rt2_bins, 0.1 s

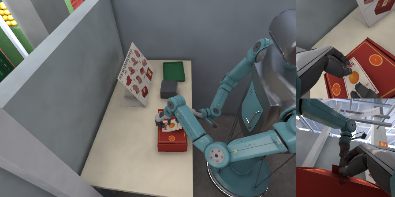R 488 54 114, 77 54 -34, 48 -14 87, 18, tips 16 30 125, 21 63 125, 4 64 125. L 566 61 99, -24 -8 -97, -96 -10 25, 14, tips 15 -33 125, 21 -62 126, 4 -63 126. Base. Camera 497 624 952, 17 -65 -74, -98 -15 -10

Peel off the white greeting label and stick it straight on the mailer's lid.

0 128 128 128 128 128 128 207 128 128 128 128 128 128 128 128 128 128 128 128 128 128 128 194 128 128 128 128 129 127 128 128 127 128 128 128
